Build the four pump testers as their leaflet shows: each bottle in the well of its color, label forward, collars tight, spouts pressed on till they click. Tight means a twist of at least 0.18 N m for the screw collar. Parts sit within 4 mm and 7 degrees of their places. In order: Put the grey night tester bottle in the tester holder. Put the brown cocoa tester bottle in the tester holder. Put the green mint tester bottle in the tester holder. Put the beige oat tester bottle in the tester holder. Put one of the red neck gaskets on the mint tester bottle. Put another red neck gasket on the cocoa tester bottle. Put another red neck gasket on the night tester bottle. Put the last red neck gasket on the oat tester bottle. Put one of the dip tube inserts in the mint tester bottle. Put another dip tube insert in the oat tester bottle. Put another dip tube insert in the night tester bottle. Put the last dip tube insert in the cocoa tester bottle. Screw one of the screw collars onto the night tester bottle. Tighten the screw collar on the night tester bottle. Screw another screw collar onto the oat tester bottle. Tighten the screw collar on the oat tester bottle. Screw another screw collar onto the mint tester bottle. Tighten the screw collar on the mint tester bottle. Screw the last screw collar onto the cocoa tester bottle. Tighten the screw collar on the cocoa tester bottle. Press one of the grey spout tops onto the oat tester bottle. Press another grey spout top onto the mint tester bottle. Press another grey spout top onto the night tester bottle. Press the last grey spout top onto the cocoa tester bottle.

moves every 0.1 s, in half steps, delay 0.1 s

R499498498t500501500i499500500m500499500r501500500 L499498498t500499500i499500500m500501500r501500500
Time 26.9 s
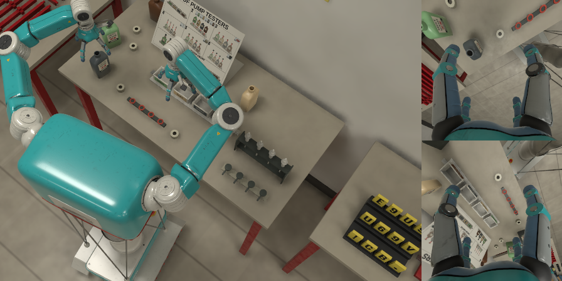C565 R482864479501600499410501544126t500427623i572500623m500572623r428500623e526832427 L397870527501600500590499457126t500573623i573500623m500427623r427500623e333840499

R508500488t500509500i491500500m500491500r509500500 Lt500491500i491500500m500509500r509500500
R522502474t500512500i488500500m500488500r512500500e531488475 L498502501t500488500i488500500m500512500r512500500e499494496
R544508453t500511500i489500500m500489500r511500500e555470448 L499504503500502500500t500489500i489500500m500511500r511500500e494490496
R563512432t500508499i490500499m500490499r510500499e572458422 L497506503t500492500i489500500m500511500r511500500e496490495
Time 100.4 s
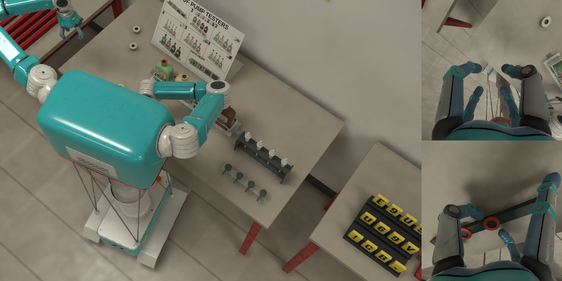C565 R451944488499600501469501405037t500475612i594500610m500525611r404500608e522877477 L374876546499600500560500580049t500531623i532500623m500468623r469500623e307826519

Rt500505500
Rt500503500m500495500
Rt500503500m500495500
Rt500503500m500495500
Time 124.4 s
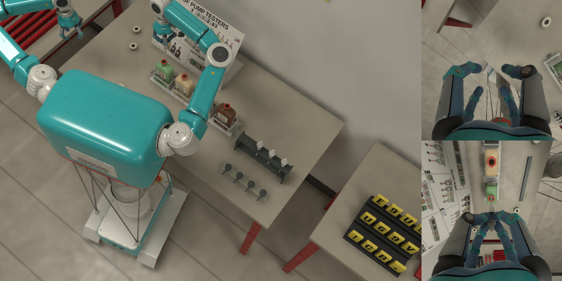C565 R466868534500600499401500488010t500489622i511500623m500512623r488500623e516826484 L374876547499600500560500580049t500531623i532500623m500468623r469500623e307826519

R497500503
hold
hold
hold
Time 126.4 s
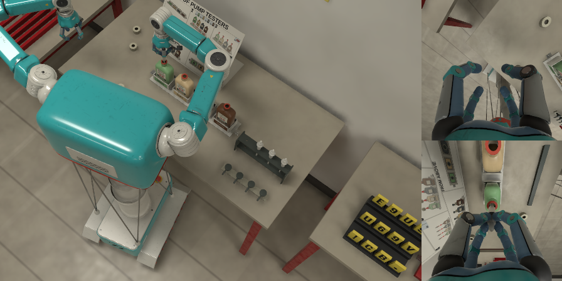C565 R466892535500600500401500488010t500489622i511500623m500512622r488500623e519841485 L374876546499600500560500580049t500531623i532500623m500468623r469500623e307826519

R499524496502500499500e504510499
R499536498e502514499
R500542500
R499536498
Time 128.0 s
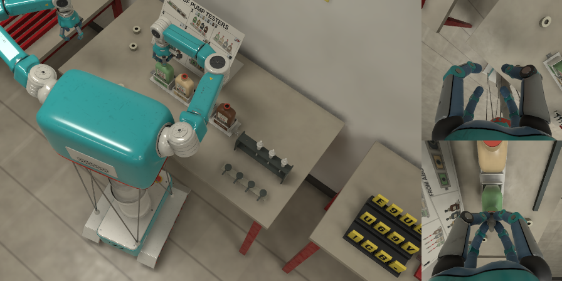C565 R466904534500600501401500488015t500486622i513500623m500515623r485500623e519846485 L374876546499600500560500580049t500531623i532500623m500468623r469500623e307825519

Ri513500500m500508500r489500500
Ri512500500r493500500
Ri505500500r497500500
R500492500i500500501
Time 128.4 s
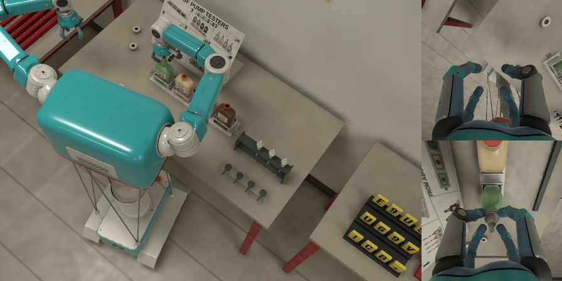C565 R466904534500600500401500488032t500477622i525500623m500522623r476500623e519846485 L374876546499600500560500580049t500531623i532500623m500468623r469500623e307825519

R500476500
R501458497500502500500
R510444487500508500500t500500501i499500500
R523438476500514500500
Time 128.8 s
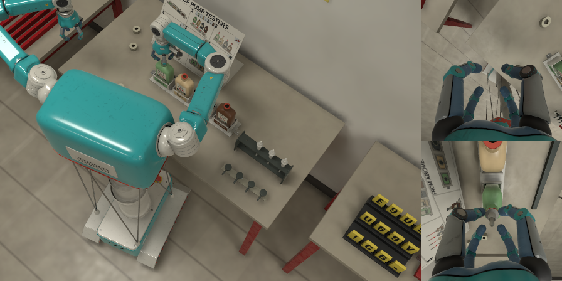C565 R466900534500600500401500488033t500477622i524500624m500523623r476500623e519844485 L374876546499600500560500580049t500531623i532500623m500468623r469500623e307825519

R544456455500520500500
R567480435500526500500e582486457
R582496420500532500500e594492439
R587500416498536501500e596496428
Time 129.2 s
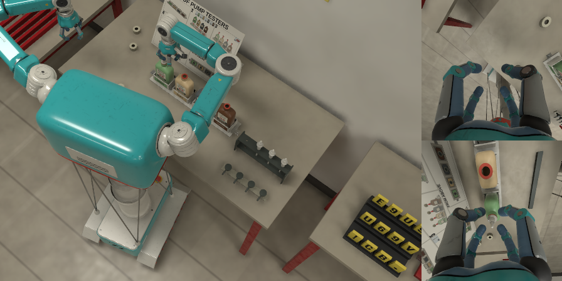C565 R477891524500600501400500506033t500476623i524500623m500523623r476500623e536839476 L374876546500600500560500580049t500531623i532500623m500468623r469500623e307825519

R588502414498538501500
R588500414500540500500
R588502414497544499500
R588502414497544499500
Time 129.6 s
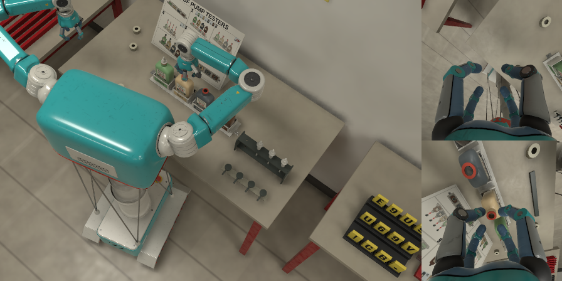C565 R496892505500600501406500534033t500476623i524500623m500523623r476500623e555838457 L374876546499600500560500580049t500531623i532500623m500468623r469500623e307825519

R588502414498544501500
R588502414498546501500
R589500415500546500500
R589500415500546500500e526470365
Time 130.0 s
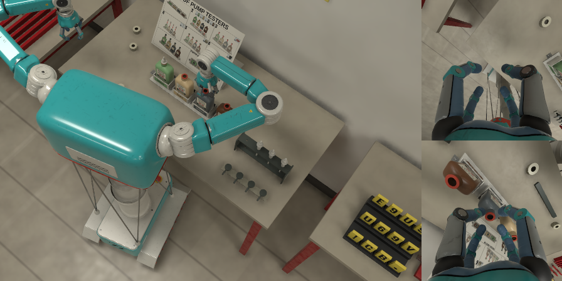C565 R513893489500600500420500561033t500476623i524500623m500523623r476500623e564837437 L374876546499600500560500580049t500531623i532500623m500468623r469500623e307825519

R588502414498546501500e512462362
R590502413498544501500
R591502415499542498500
R589500415499542498500
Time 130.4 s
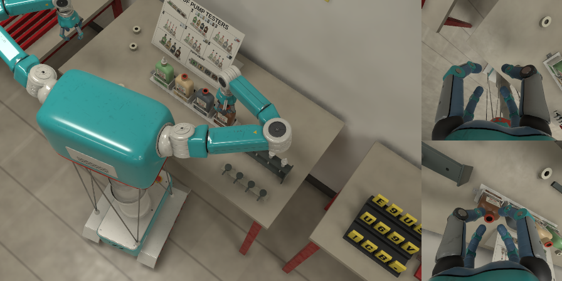C565 R532894471500600500445500584033t500476623i524500623m500523623r476500623e567829408 L374876546499600500560500580049t500531623i532500623m500468623r469500623e307825519

R587500416500540500500
R587500416500536500500
R585502417500530500500
R579506424500526500500
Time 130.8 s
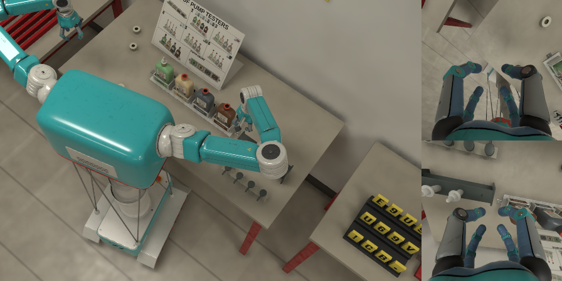C565 R551894452500600500472500596033t500476623i524500623m500523623r476500623e559820383 L374876546499600500560500580049t500531623i532500623m500468623r469500623e307825519

R561508442500520500500
R542510460497514499500
R522506480
hold
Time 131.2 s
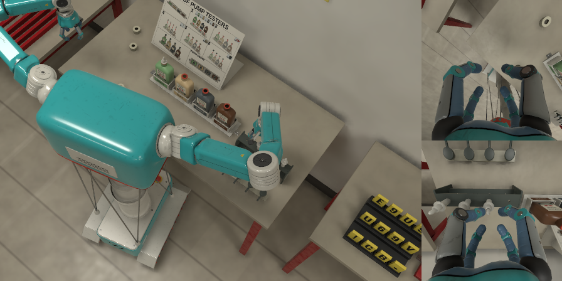C565 R565896439500600500487500599033t500476623i524500623m500523623r476500623e552814374 L374876546499600500560500580049t500531623i532500623m500468623r469500623e307825519

hold
R499498498
hold
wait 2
R499510503503500501500
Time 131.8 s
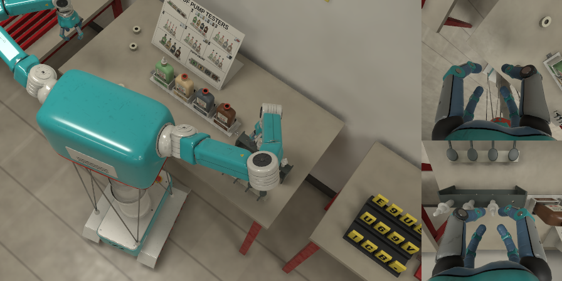C565 R566897438500600499488501599033t500476623i524500623m500523623r476500623e551814374 L374876546499600500560500580049t500531623i532500623m500468623r469500623e307825519

R498524505
R499534503
R498538501
R499532498
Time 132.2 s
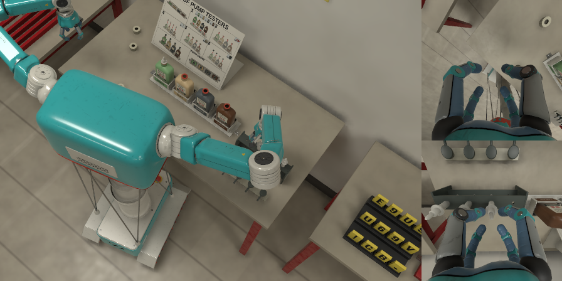C565 R566903439500600500488500599033t500476623i524500623m500523623r476500623e554816376 L374876546499600500560500580049t500531623i532500623m500468623r469500623e307825519

R499524498
R499512498
hold
hold
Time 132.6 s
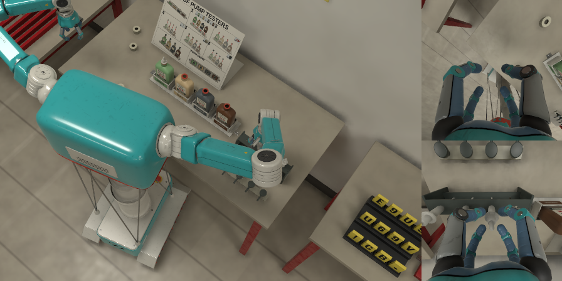C565 R565908439500600500488500599033t500476623i524500623m500523623r476500623e555817377 L374876546499600500560500580049t500531623i532500623m500468623r469500623e307825519

Rt500505500i495500500m500497501r504500501
R500498500t500506500i494500500m500496501r504500501
Rt500506500m500496500r505500500
Rt500506500i494500500m500494500r507500500
Rt500506500i494500500m500494500r507500500
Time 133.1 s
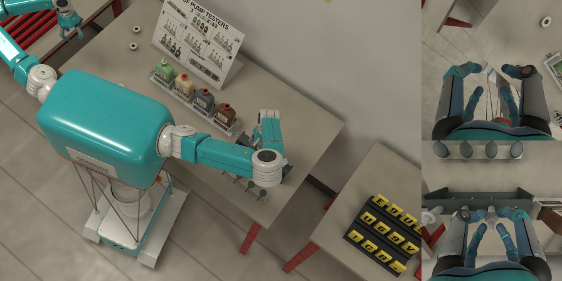C565 R566908439500600500488500599025t500482623i519500624m500520624r479500624e555817377 L374876546499600500560500580049t500531623i532500623m500468623r469500623e307825519

Rt500506500i494500500r506500500
Rt500506499i494500499m500494499r507500499
Rt500506499i494500499m500494499r507500499
Rt500501500i494500500m500499500r504500500
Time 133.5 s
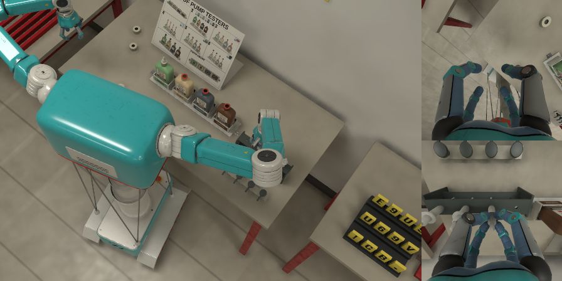C565 R566908439500600500488500599013t500488624i513500624m500515624r486500624e555817377 L374876546499600500560500580049t500531623i532500623m500468623r469500623e307825519

Rt500503498i495500497m500495497r505500497
Rt500507496i489500494m500488494r512500494
Rt500512493i484500489m500482490r517500489
R500496500i484500490r518500489
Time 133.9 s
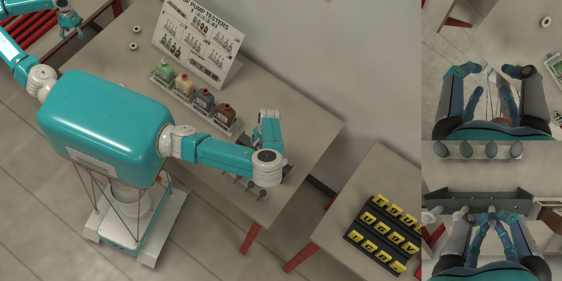C565 R566908439500600500488500599010t500490623i511500623m500513623r488500624e555817377 L374876546499600500560500580049t500531623i532500623m500468623r469500623e307825519

R499482498r517500490
R499464498
R499438498e482490477
R500412500
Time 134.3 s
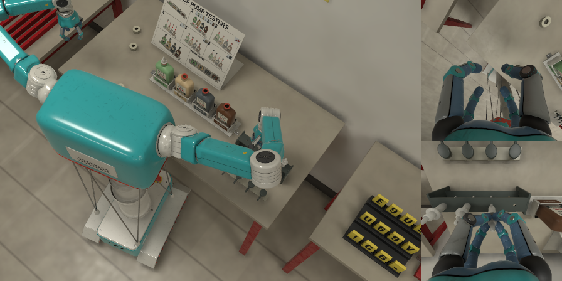C565 R566903439500600500488500599010t500490623i511500623m500513623r488500623e554816376 L374876546499600500560500580049t500531623i532500623m500468623r469500623e307825519

R499394498
R496388501500498500500
R478400520500488500500
R456424541500476500500
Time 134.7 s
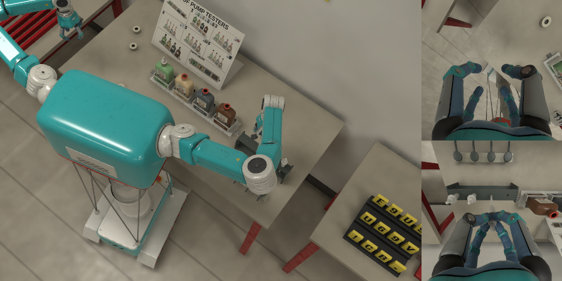C565 R564878441500600501484499599010t500490623i511500623m500513623r488500623e549813371 L374876546499600500560500580049t500531623i532500623m500468623r469500623e307826519

R433448565500464500500
R418464580500456500500
R410472587498450501500
R409476590500444500500
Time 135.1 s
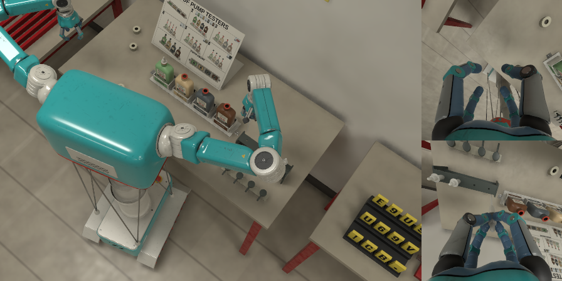C565 R547870457500600500455500589010t500490623i511500623m500513623r488500623e559819386 L374876546499600500560500580049t500531623i532500623m500468623r469500623e307826519

R409480590501442502500e544530633
R408484588501440502500
R405488591500438500500
R407492591502440499500
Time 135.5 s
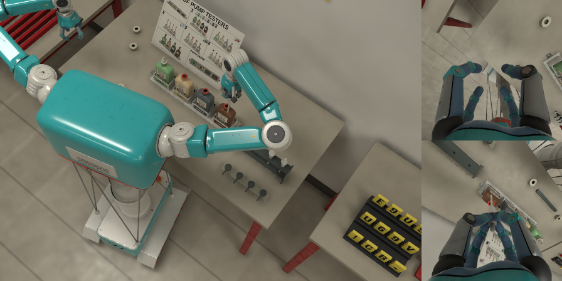C565 R528866477500600500420500560010t500490623i511500623m500513623r488500623e566825416 L374876546499600500560500580049t500531623i532500623m500468623r469500623e307826519

R407494591502440499500
R406496589500440500500
R406496589500444500500
R408498588502448499500e439506619
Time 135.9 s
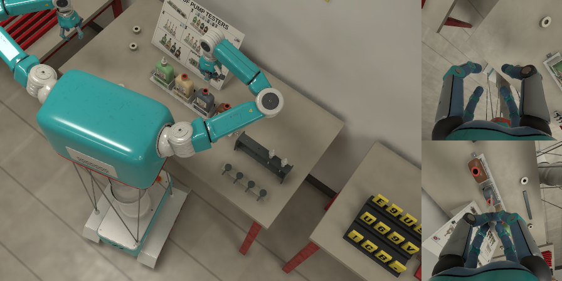C565 R510866494500600500403500525010t500490623i511500623m500513623r488500623e561828441 L374876546499600500560500580049t500531623i532500623m500468623r469500623e307826519

R409498585503454501500e432498604
R417498578503460501500
R434502561502472499500
R454506542500482500500
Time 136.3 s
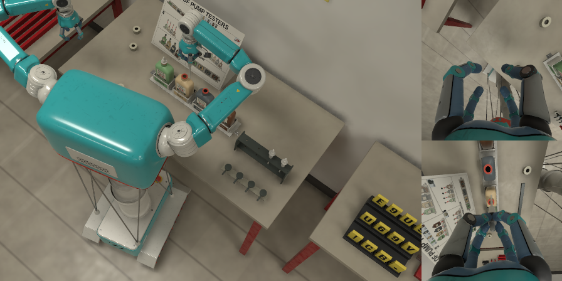C565 R491866513500600500400500491010t500490623i511500623m500513623r488500623e544829467 L374876546499600500560500580049t500531623i532500623m500468623r469500623e307826519

R478502521
R493500505
R499498498
R499498498502500499500
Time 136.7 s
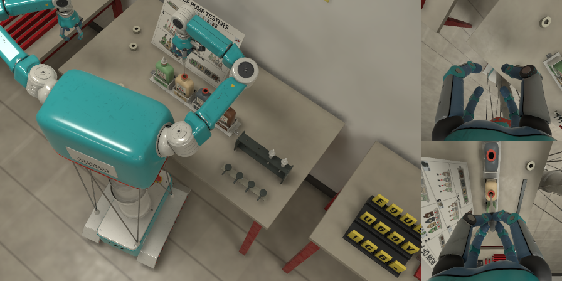C565 R488867516500600500401500488010t500490623i511500623m500513623r488500623e541829470 L374876546499600500560500580049t500531623i532500623m500468623r469500623e307826519

hold
hold
hold
R504504499501500502500
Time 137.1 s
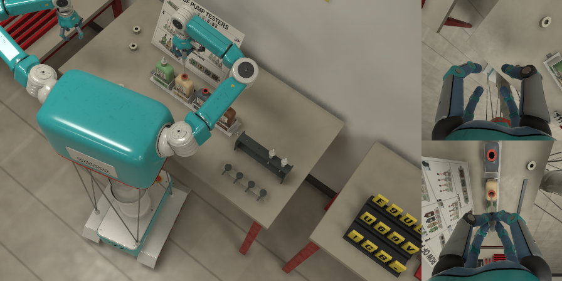C565 R488867517500600500401500488010t500490623i511500623m500513623r488500623e541829470 L374876546499600500560500580049t500531623i532500623m500468623r469500623e307826519

R508514499
R506528500500500504500
R502542499500500506500
R500566500
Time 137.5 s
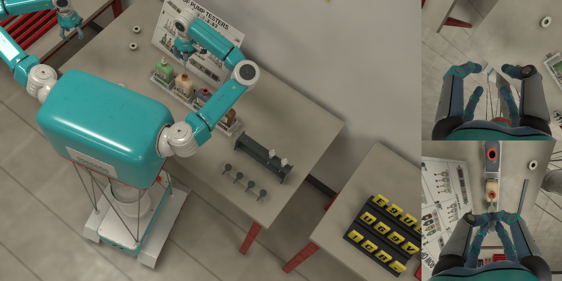C565 R489872517498600500401498488010t500490623i511500623m500513623r488500623e543832469 L374876546499600500560500580049t500531623i532500623m500468623r469500623e307826519

R502584499
R499578498
R499560498
R499532498
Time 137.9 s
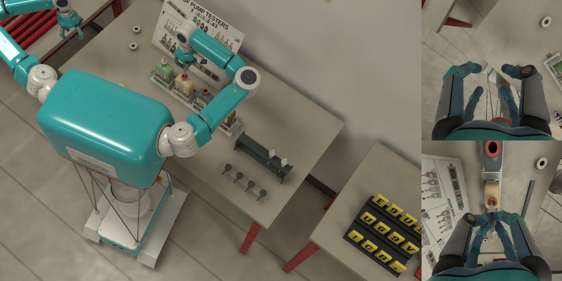C565 R489890517496600501401497487010t500490623i511500623m500513623r488500623e545843469 L374876546499600500560500580049t500531623i532500623m500468623r469500623e307826519

R499510498
R499500498
hold
Ri485501491m500482490r517501490
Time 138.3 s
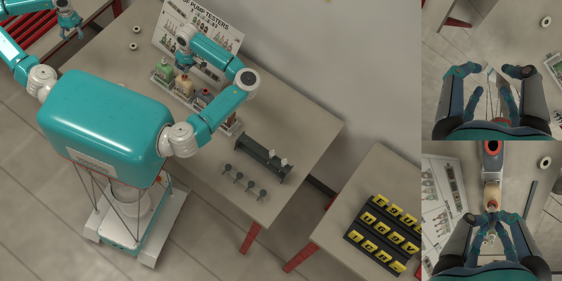C565 R489892517497600501401497487010t500490623i511500623m500513623r488500623e545844468 L374876546499600500560500580049t500531623i532500623m500468623r469500623e307826519

hold
hold
R499502496
R497510497
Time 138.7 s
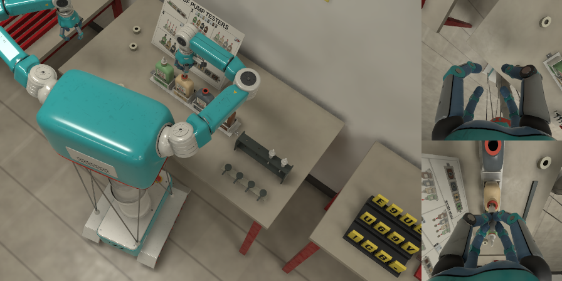C565 R489892517497600501401497487009t500490623i511500623m500513623r488500623e545844468 L374876546499600500560500580049t500531623i532500623m500468623r469500623e307826519

R499518496499500503500
R499524498
R499536498
R499542498
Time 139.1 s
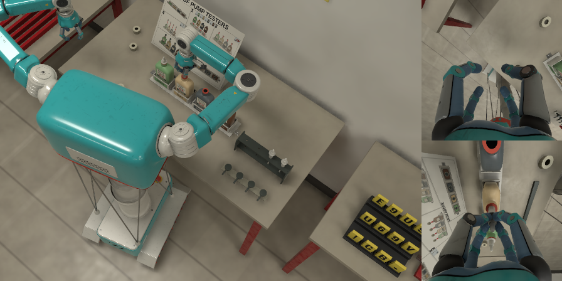C565 R489898516495600500401495488009t500490623i511500623m500513623r488500623e545848468 L374876546499600500560500580049t500531623i532500623m500468623r469500623e307826519

R499536498
R499524498
R499510498
hold
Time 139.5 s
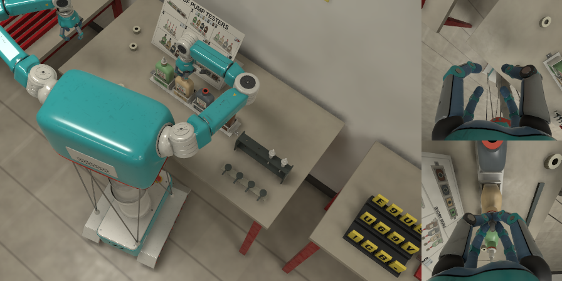C565 R489904516495600500401495487009t500490623i511500623m500513623r488500623e545851468 L374876546499600500560500580049t500531623i532500623m500468623r469500623e307826519

hold
Rt500505497i492501496m500491495r509501495
Rt500501500i499500500m500499500r501500500
Rt500498500i501500500m500501500r499500500
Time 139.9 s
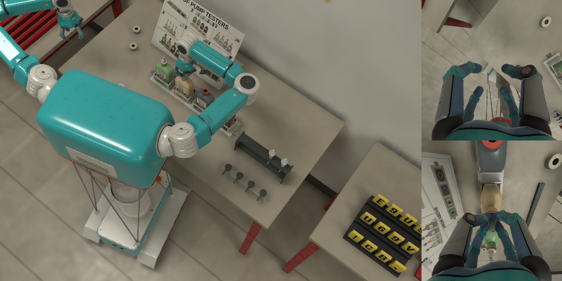C565 R489904516495600500401495487011t500490623i511500623m500514623r487500623e545851468 L374876546499600500560500580049t500531623i532500623m500468623r469500623e307826519

Rt500497500i503500500m500503500r497500500
Rt500496499i504500499m500504499r497500499
Rt500491500i508500500m500508500r492500500
Rt500489500i510500500m500509500r491500500
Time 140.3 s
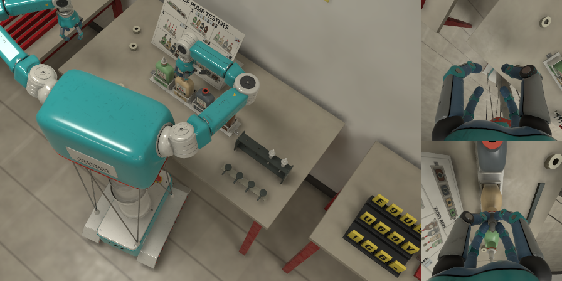C565 R489904516495600500401495487020t500485622i515500623m500518623r484500623e545851468 L374876546499600500560500580049t500531623i532500623m500468623r469500623e307826519

Rm500506500
hold
hold
R499486498
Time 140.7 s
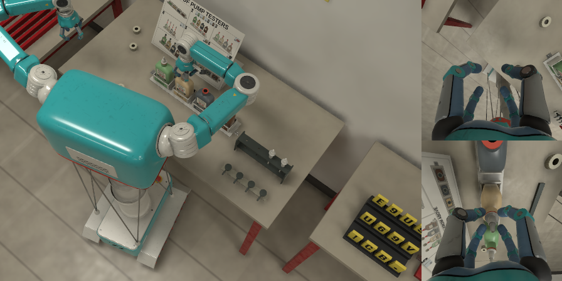C565 R489904516495600500401495487034t500477623i523500623m500524623r477500623e545851468 L374876546499600500560500580049t500531623i532500623m500468623r469500623e307826519

R499468498e499478503
R504450494502504499500e504464499
R515440483500512500500e513464489
R535448465500520500500
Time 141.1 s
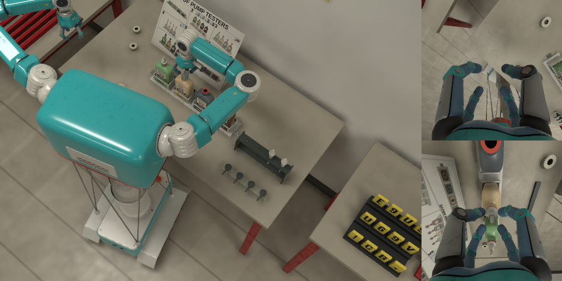C565 R490895515496600501400496491034t500476623i523500623m500524623r476500623e547845467 L374876546499600500560500580049t500531623i532500623m500468623r469500623e307826519

R557470443499526498500
R574490426499532498500
R584498418500538500500
R587502416498542501500
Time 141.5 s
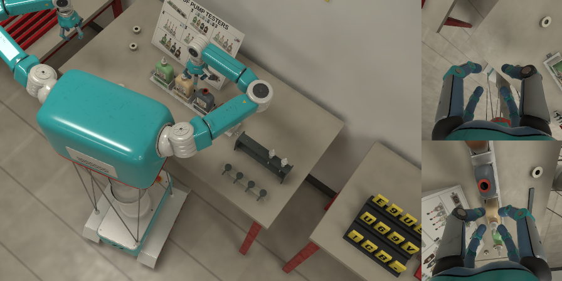C565 R502892503497600502401496511034t500476623i523500623m500524623r476500623e555843456 L374876546499600500560500580049t500531623i532500623m500468623r469500623e307826519

R587504414497546499500
R587502414497548499500
R587502414497548499500
R588502414499550498500
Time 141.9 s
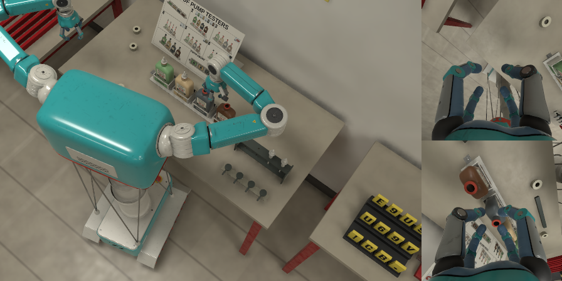C565 R524893482498600502412497548034t500476623i523500623m500524623r476500623e568838423 L374876546499600500560500580049t500531623i532500623m500468623r469500623e307826519

R587502414499550498500
R587502414497550499500
R587502414497550499500
R589502415497550499500
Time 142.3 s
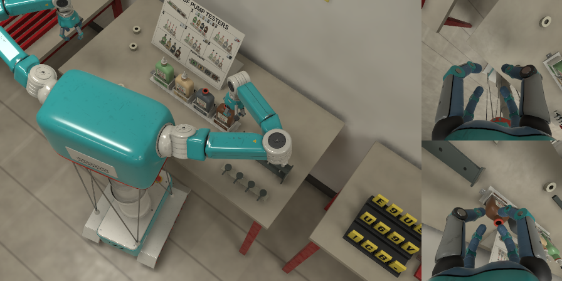C565 R543894464499600501436498577034t500476623i523500623m500524623r476500623e565827395 L374876546499600500560500580049t500531623i532500623m500468623r469500623e307826519

R587502416498548501500
R589502415498546501500
R588502414497542499500
R585502417499538498500e457466450
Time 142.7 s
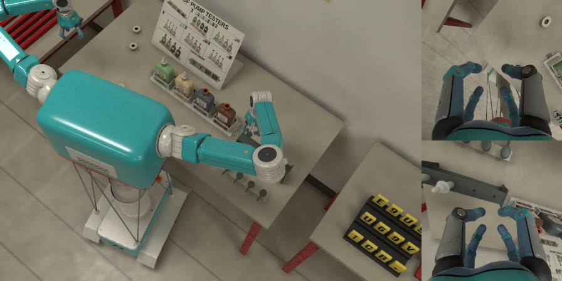C565 R559895448499600500463499593034t500476623i523500623m500524623r476500623e557818381 L374876546499600500560500580049t500531623i532500623m500468623r469500623e307826519

R582504420499534498500
R568506432500526500500
R549510450498518501500
R529508471500510500500
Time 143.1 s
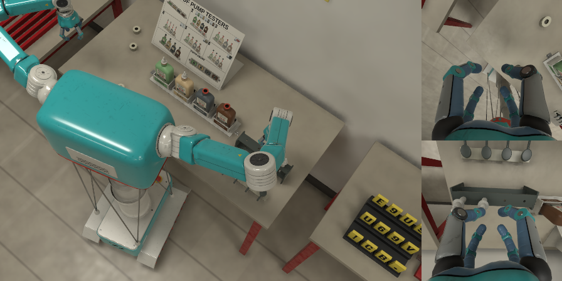C565 R576896431499600500486500599034t500476623i523500623m500524623r476500623e548811372 L374876546499600500560500580049t500531623i532500623m500468623r469500623e307826519

R513504489499504498500
R503500497
hold
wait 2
R498512501
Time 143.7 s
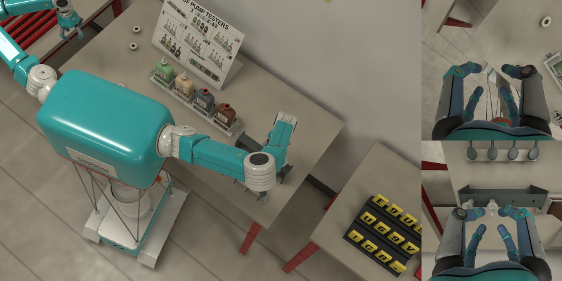C565 R578897430500600500488500599034t500476623i523500623m500524623r476500623e548811372 L374876546499600500560500580049t500531623i532500623m500468623r469500623e307826519

R498528501
R500538500
R500538500
R499530498
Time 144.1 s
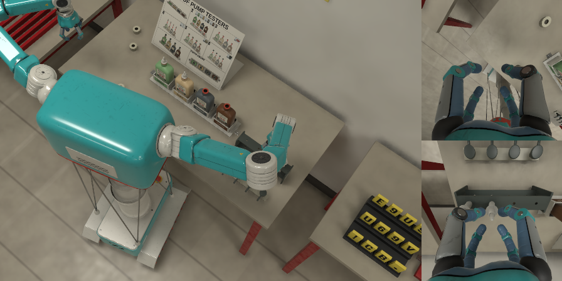C565 R578903430500600500488500599034t500476623i523500623m500524623r476500623e550812374 L374876546499600500560500580049t500531623i532500623m500468623r469500623e307826519

R499518498
R499508498
hold
hold
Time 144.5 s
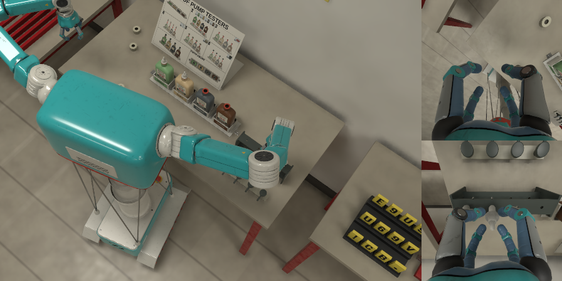C565 R578908430500600500488500599034t500476623i523500623m500524623r476500623e552814375 L374876546499600500560500580049t500531623i532500623m500468623r469500623e307826519

hold
Rt500504500i496500500m500495500r505500500
hold
Ri495500500r506500500
Rt500504500i495500500m500495500r506500499
Rt500504500i495500500m500495500r506500499
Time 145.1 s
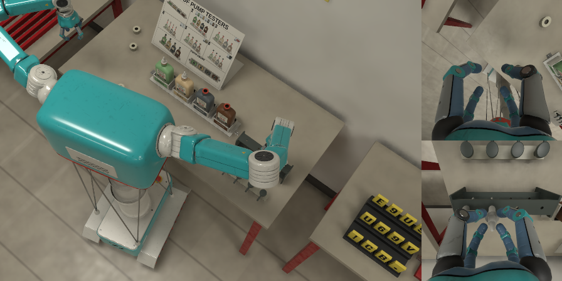C565 R577908430500600500488500599027t500480623i520500623m500520623r481500623e552814375 L374876546499600500560500580049t500531623i532500623m500468623r469500623e307826519

Rt500504500i495500500m500495500r505500500
Rt500504500i495500500m500495500r504500500
Rt500504500i495500500m500495500r504500500
Rt500504500i495500500m500495500r505500500
